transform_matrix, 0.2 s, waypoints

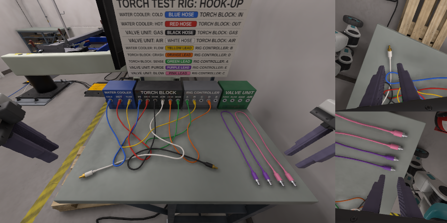R 340 -373 153, -4 27 -96, -99 -11 1, 27. L 336 329 179, 11 -17 -98, 84 54 0, 27. Base. Head 1 41. Camera 154 1 488, 76 1 -65, 1 -100 0
right matrix: 0.109 -0.993 -0.037 0.340 -0.955 -0.115 0.274 -0.373 -0.277 0.006 -0.961 0.153; gripper: 0.027
left matrix: -0.529 0.842 0.105 0.336 0.826 0.539 -0.166 0.329 -0.196 -0.001 -0.981 0.179; gripper: 0.027
base: 0.000 0.000 0.000
head: 0.010 0.710

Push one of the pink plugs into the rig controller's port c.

right matrix: 0.475 -0.865 -0.161 0.341 -0.820 -0.502 0.275 -0.391 -0.318 0.001 -0.948 0.136
left matrix: -0.529 0.842 0.105 0.337 0.826 0.539 -0.166 0.329 -0.196 -0.001 -0.981 0.179
